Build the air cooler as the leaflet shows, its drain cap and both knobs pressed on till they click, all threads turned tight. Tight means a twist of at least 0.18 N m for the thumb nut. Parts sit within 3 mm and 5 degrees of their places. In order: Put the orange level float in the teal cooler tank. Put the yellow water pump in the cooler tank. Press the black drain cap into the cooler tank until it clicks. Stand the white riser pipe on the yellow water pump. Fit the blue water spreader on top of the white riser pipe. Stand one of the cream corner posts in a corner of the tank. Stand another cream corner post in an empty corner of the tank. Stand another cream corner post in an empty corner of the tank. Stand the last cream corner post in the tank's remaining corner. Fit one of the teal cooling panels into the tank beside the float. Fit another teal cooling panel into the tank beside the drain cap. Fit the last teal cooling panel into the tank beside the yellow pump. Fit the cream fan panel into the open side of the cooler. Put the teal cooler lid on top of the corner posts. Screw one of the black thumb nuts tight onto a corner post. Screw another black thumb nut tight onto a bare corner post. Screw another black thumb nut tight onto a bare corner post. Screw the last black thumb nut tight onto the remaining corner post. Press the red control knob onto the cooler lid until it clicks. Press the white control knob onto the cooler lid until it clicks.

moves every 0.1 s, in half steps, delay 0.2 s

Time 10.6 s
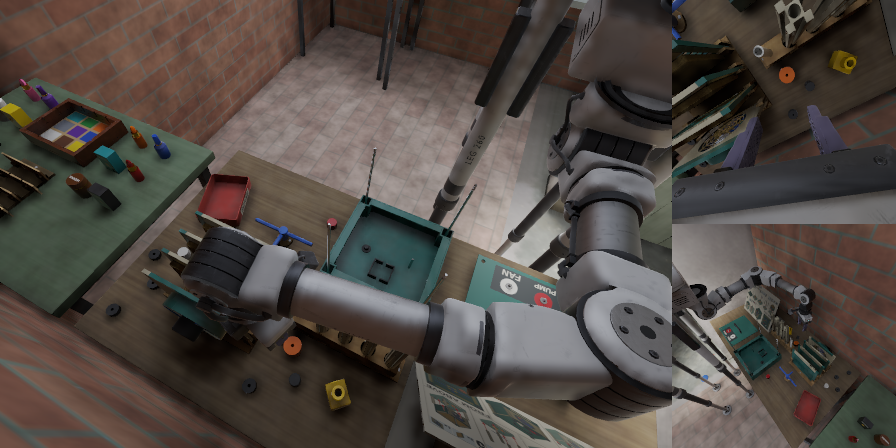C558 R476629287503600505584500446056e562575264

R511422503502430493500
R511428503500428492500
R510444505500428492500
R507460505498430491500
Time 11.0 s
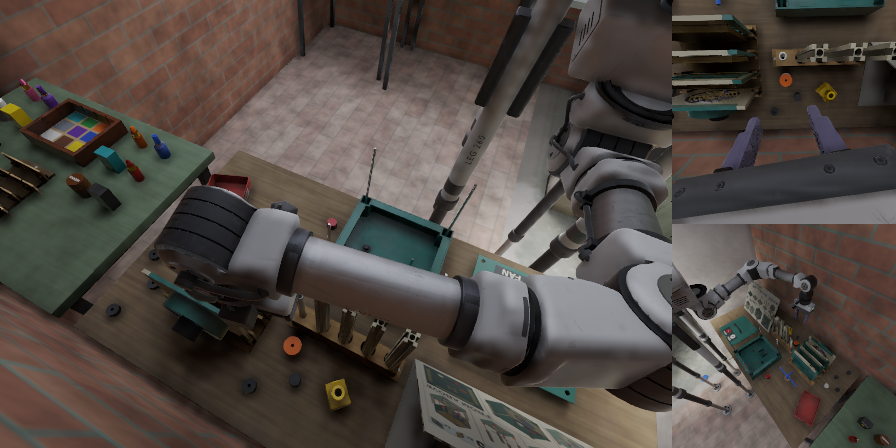C558 R478615287505600508599496487056e564565266

R508478503498430491500
R506494503498430491500
R506516503498430491500
R504532502496430493500
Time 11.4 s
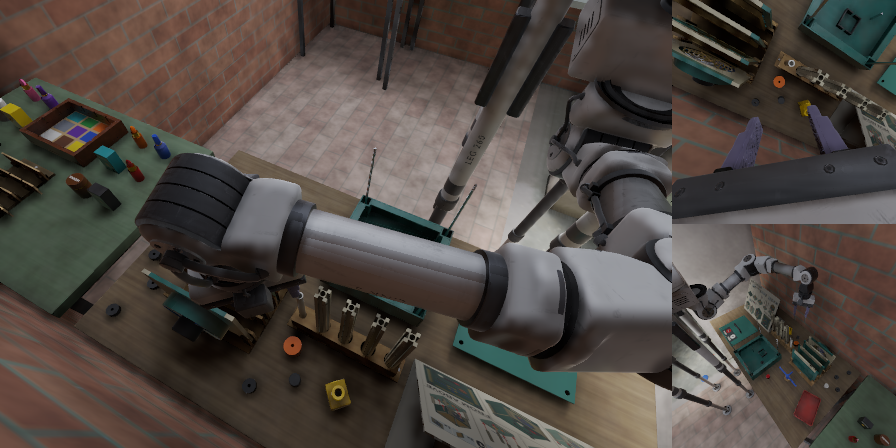C558 R479609288506599510592491538056e565559267

R504550502496430493500
R503564500496430493500e499530487
R500578500495430491500e495542486
R500584500495428491500e496532490
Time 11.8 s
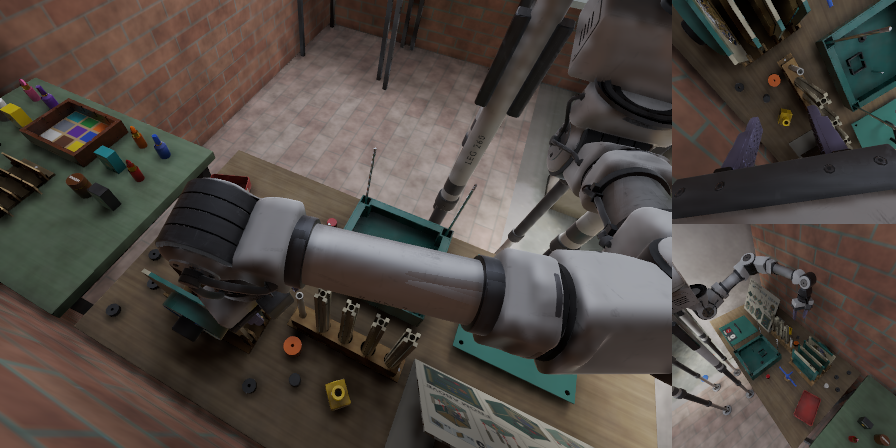C558 R480618288507599510562488578056e566561266

R501584501495428491500
R501584501495430494500
R500584500495430494500
R500584500493430493500
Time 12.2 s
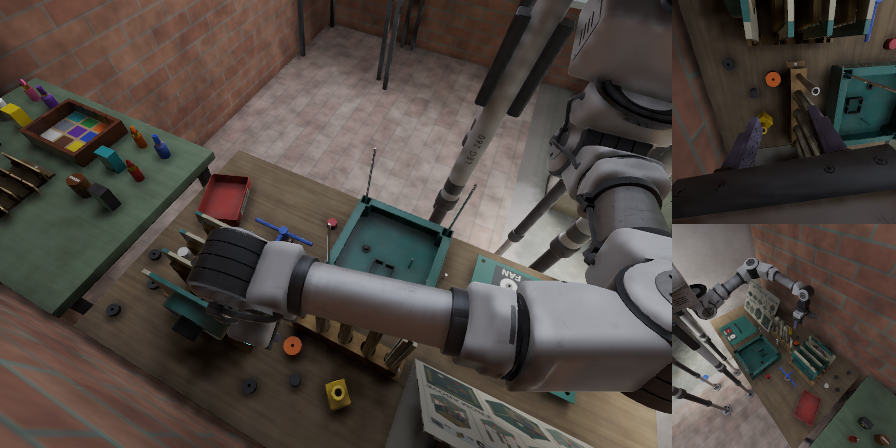C558 R480636288507599511514489598056e564567265

R500584500495430491500
R500584500495430491500
R500584500495428494500
R500584503495430494500
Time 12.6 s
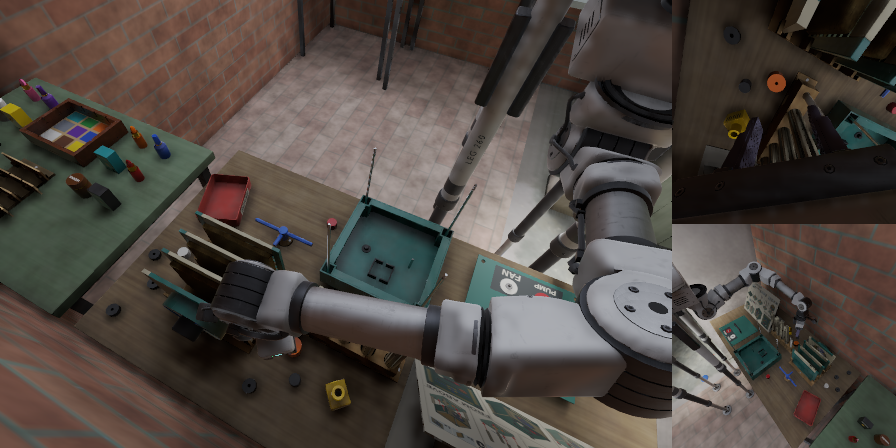C558 R480654288507599511464493593056e562572265

R501580501495432494500
R500574500493438493500
R500558500495450494500
R500540500497466497500
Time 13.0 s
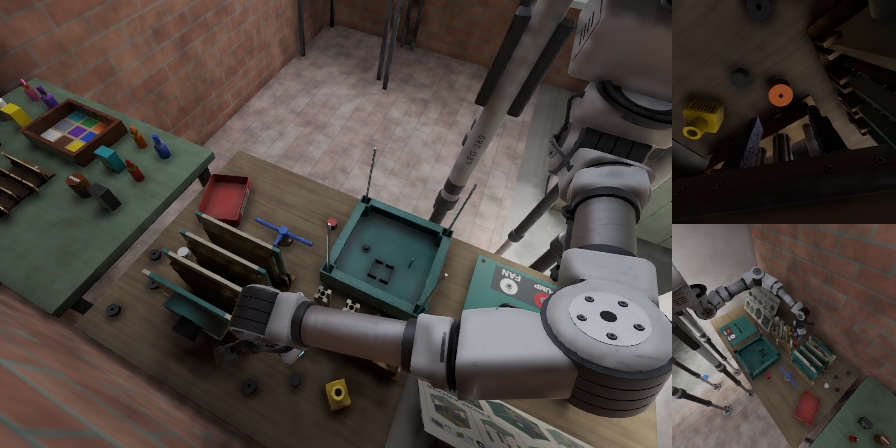C558 R480671288507599510424498565056e558578265

R501520499499482499500
hold
hold
R500510500
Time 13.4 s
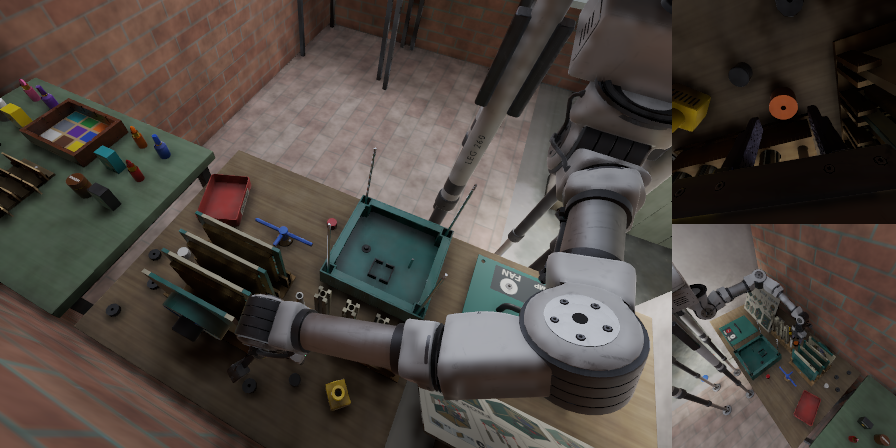C558 R480676288507599510415500552056e557580266

R500524500
R500538500
R500542500
R500538500
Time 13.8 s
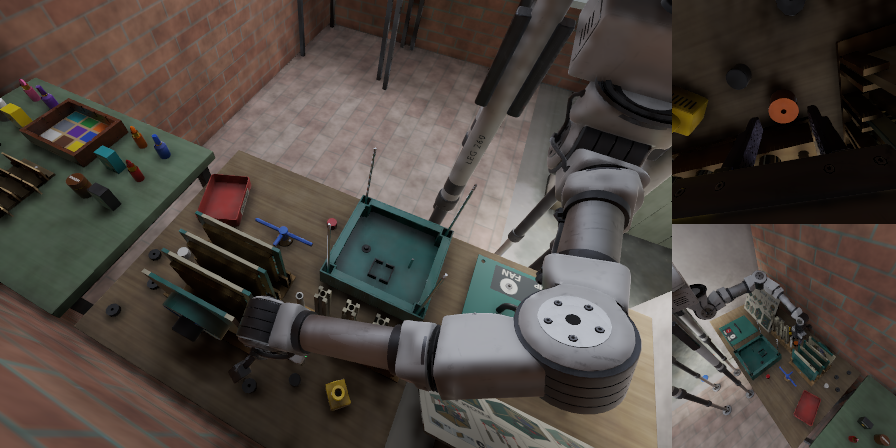C558 R480681288507599510415500552056e556583266

R500528500
R500518500
R500508500500500500478
hold
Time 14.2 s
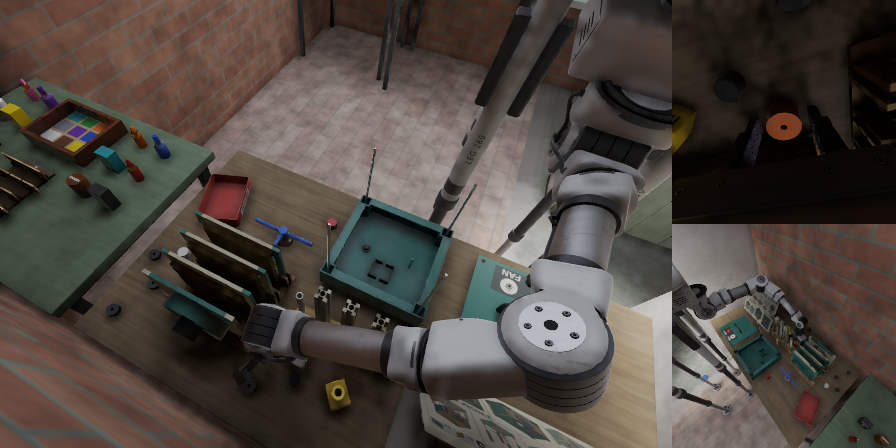C558 R480687288507599510415500553056e555587266

R500500500500498500500
hold
hold
hold
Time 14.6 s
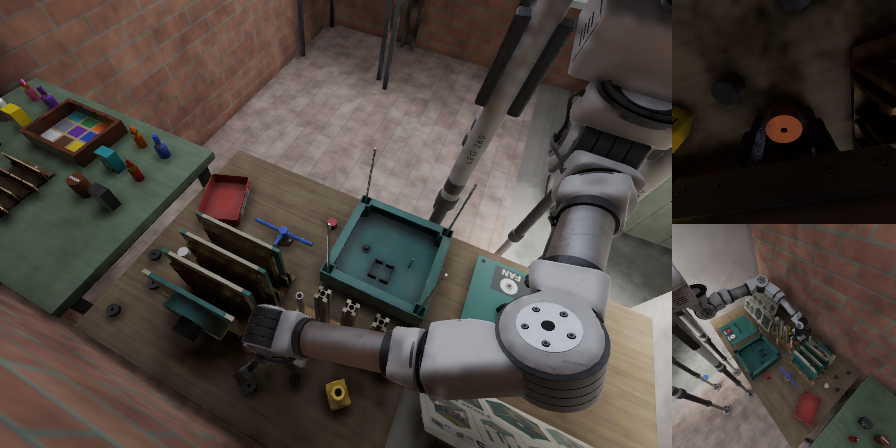C558 R480687288507599510414500552037e555587266

hold
R500500500500500500495
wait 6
R500480500
R500456500
R500424500
R501404499
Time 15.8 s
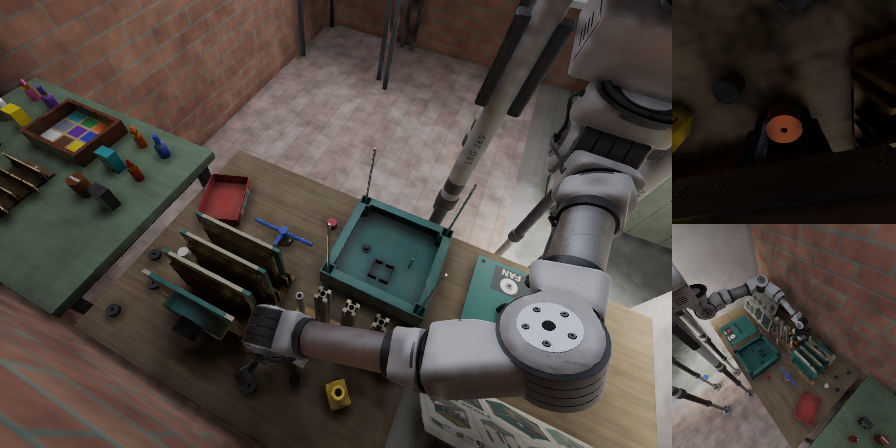C558 R480683288507599510414500552037e556584266

R500388500
R500384500
R500384500
R500384500
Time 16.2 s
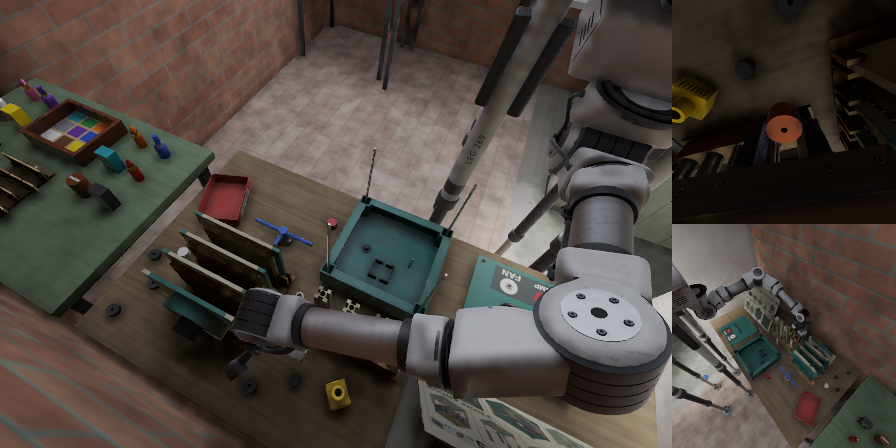C558 R480664288506599510414500552037e560572266

R500384500e518456505
R500384500e518474499
R499390499e513490496
R500398497e509498495
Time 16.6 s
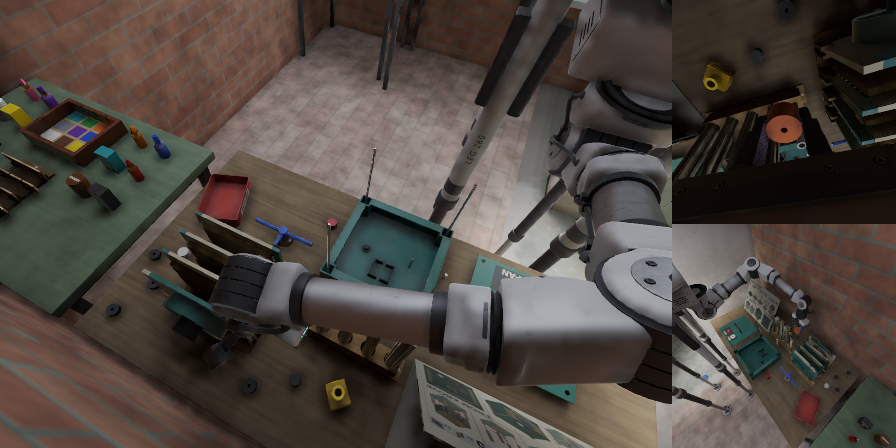C558 R480640289507599510414500552037e564562266

R500420500e502508496
R499446499
R499474499
hold
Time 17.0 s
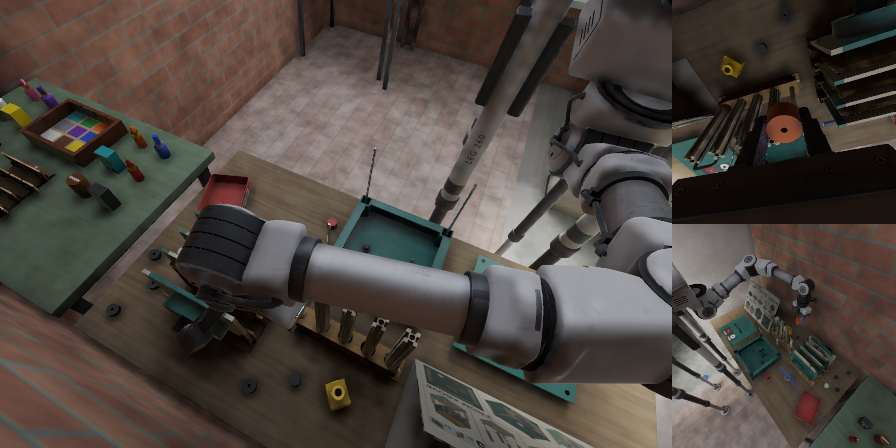C558 R480620289507599511414500552037e566562266

hold
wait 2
B499500500
B491502500
B477505500
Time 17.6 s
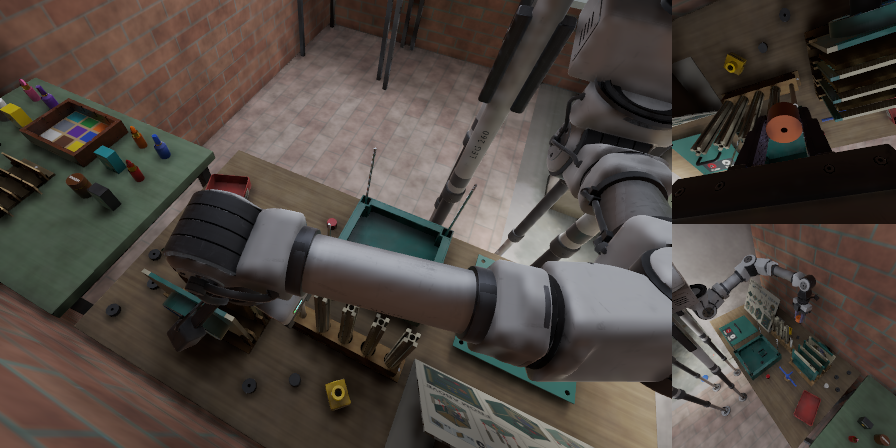C558 R480618289507599511414500552037e566561266

B461509500
B450512501
B447513501
B451511500
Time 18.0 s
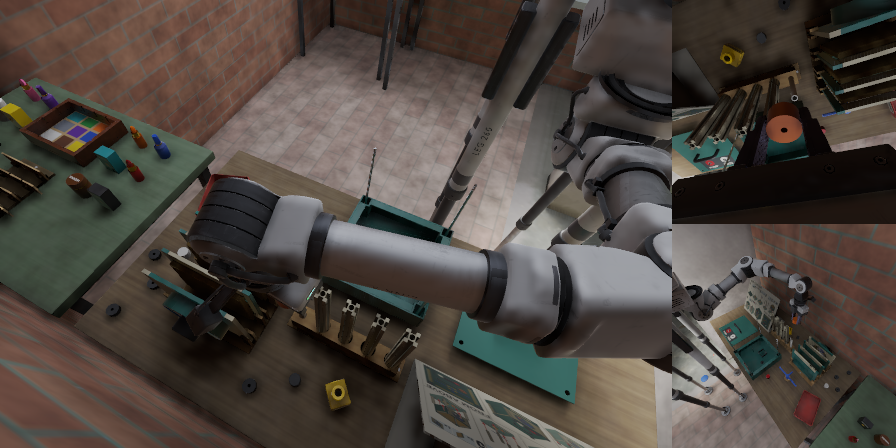C558 R487618297507599511414501552037e575562277

B461509500
B476505500
hold
hold
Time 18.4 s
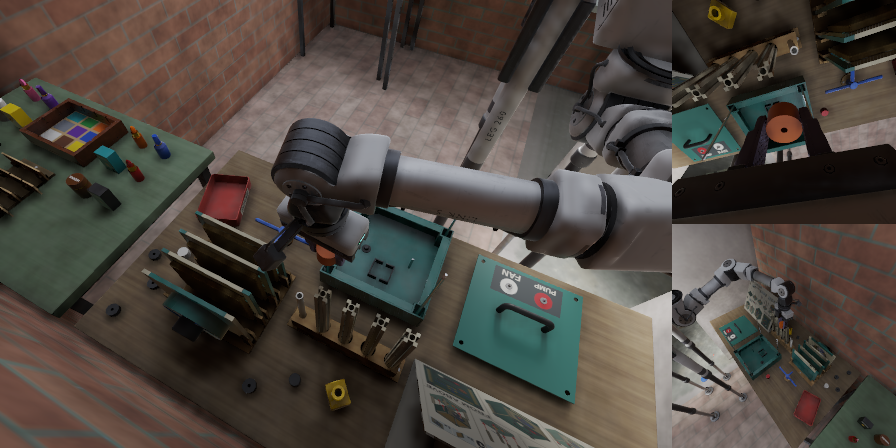C558 R501618312507599510414500551037e586561290

hold
hold
hold
hold
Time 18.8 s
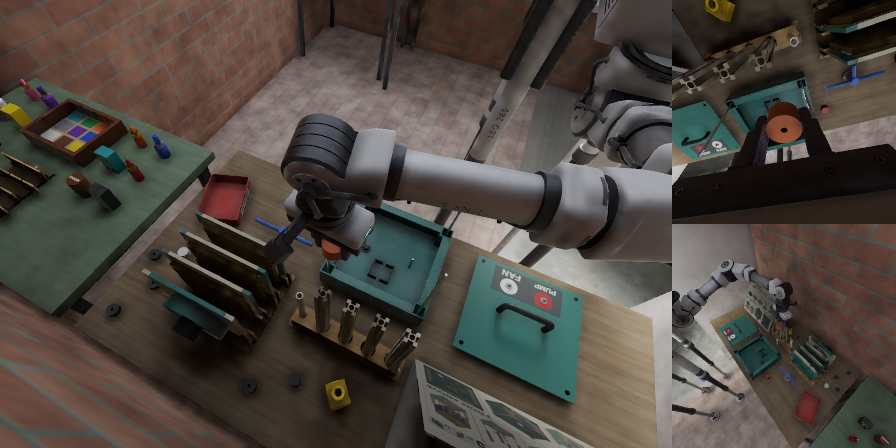C558 R500619312507599511414501551037e586562290

hold
hold
hold
R504484502500502500500
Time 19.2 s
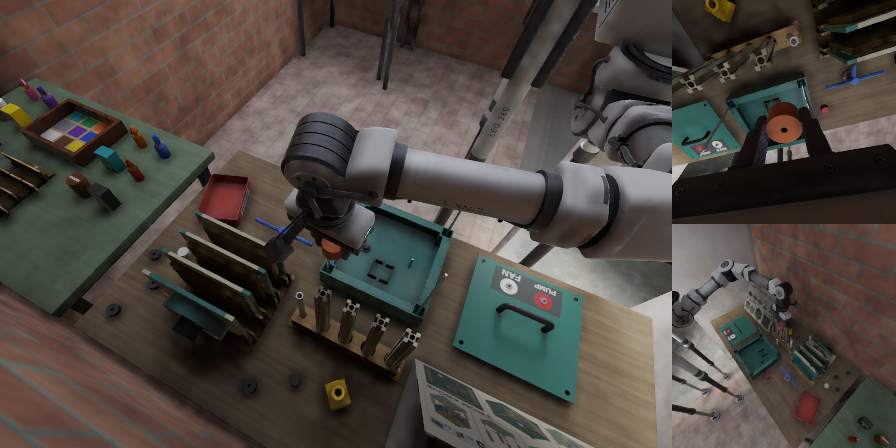C558 R501618312507599511414500552037e586561290

R510472505500504500500
R525480512500510500500
R543504520499518501500
R565530530499526501500
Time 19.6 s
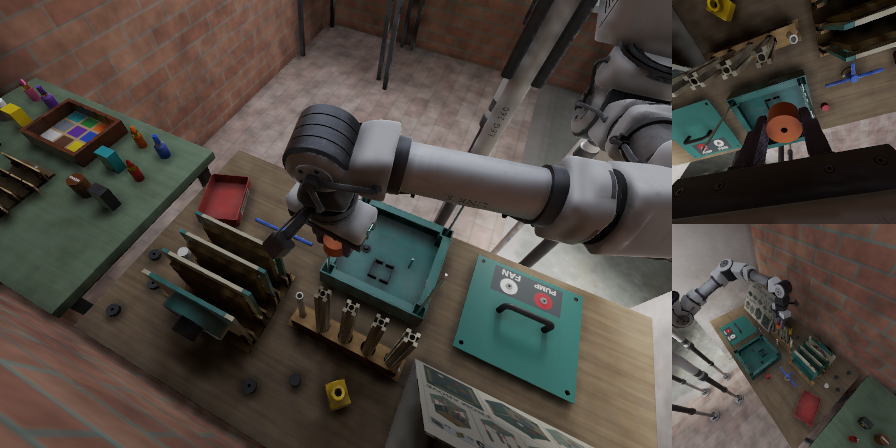C558 R502615313507599510415500553037e588559290

R580548538499532499500
R590558542499536499500
R592560544499538499500
R592560544500538500500
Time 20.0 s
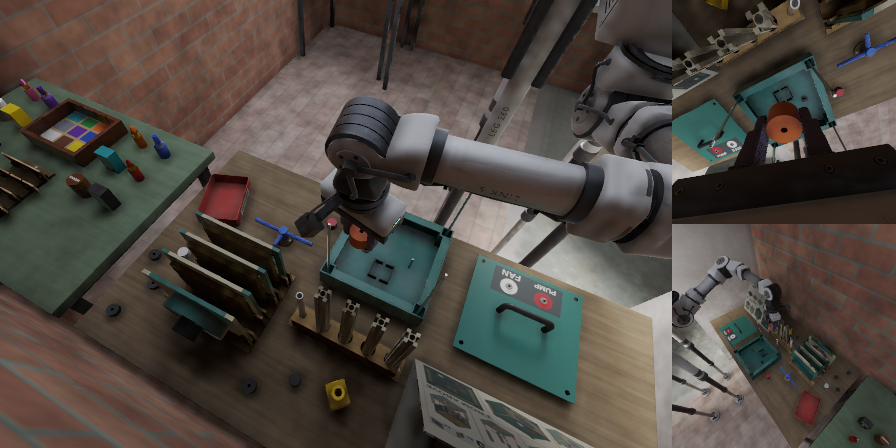C558 R516622320509599507428501569037e598561286

R590562542500538500500
R585570539499538499500
R575576537500538497500
R561586531501540499500
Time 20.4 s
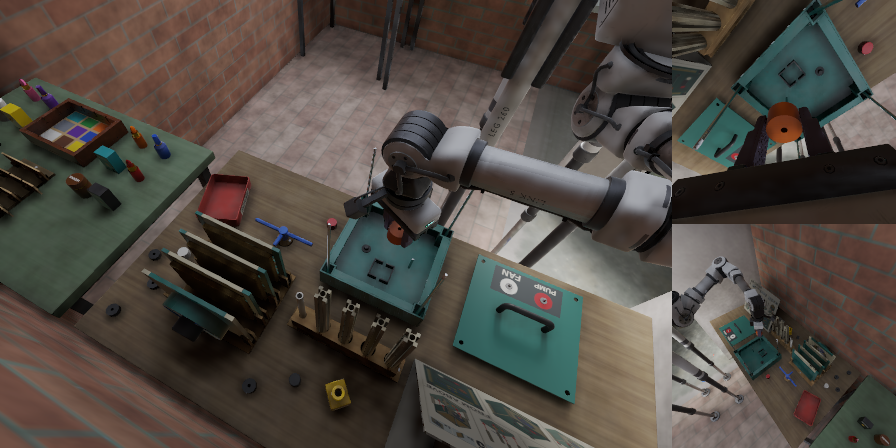C558 R535635329510599503449502586037e608565282

R549594523503540500500
R533600516504538499500
R521598511504534499500
R510580505503526500500
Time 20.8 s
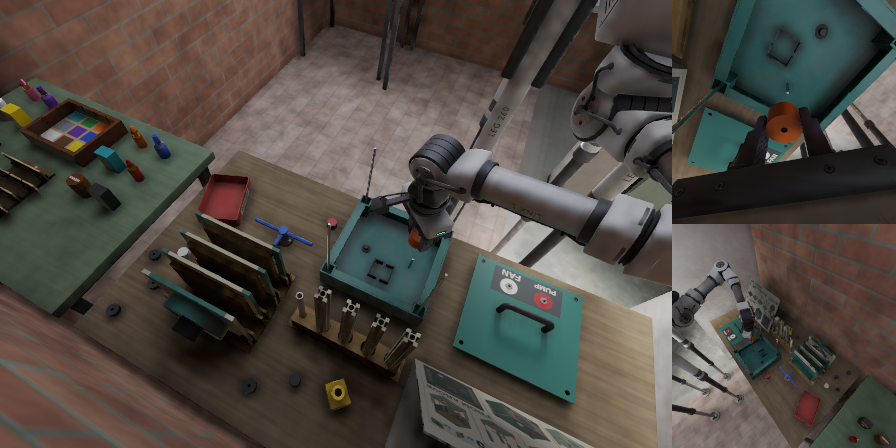C558 R547654335511599501476502597037e608574279

R504556502501518501500
R500528500500510500500
hold
hold
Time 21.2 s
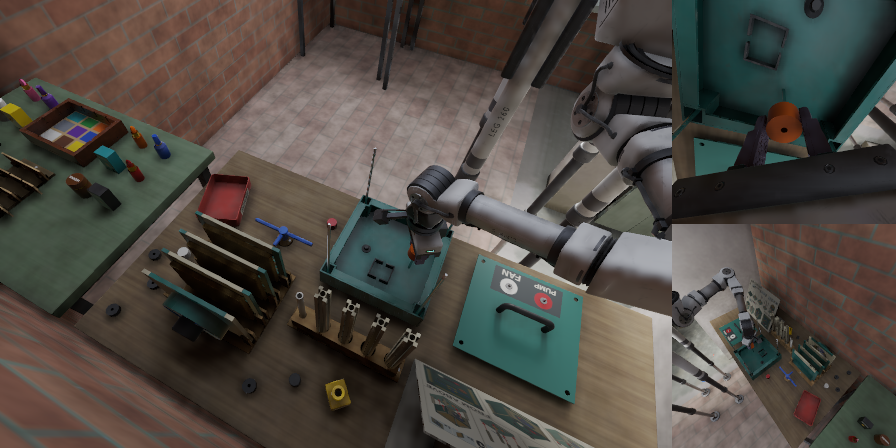C558 R549669336512599501493500600037e606581279

hold
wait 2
R499498499
hold
hold
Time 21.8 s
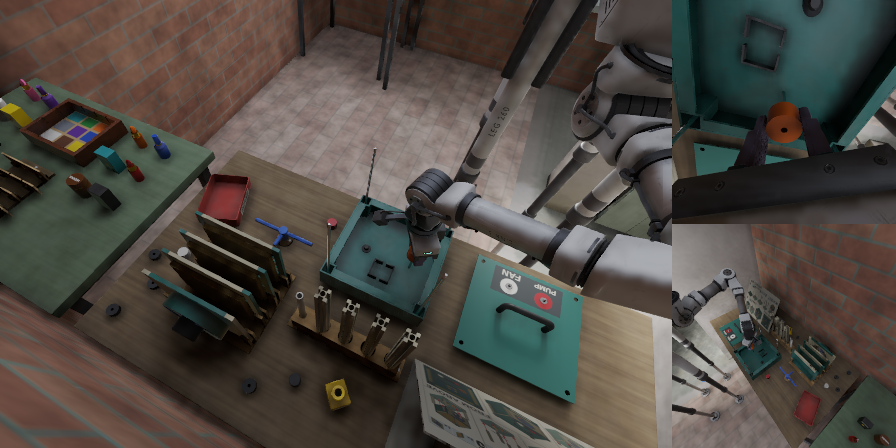C558 R549669336512599501494500600037e606581279

hold
R501502501
R503506503
R503508503499500499500
R501510501
R500512500
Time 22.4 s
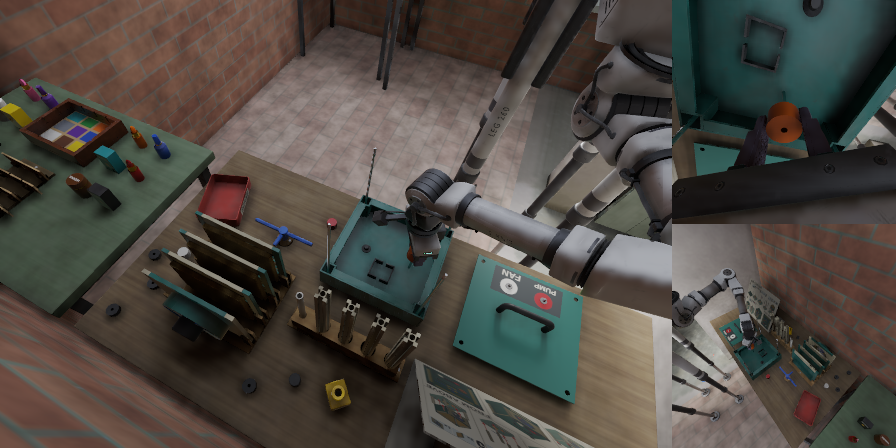C558 R549670336512599501494500600037e605581279

R500512500
R500512500
R500512500
R500512500
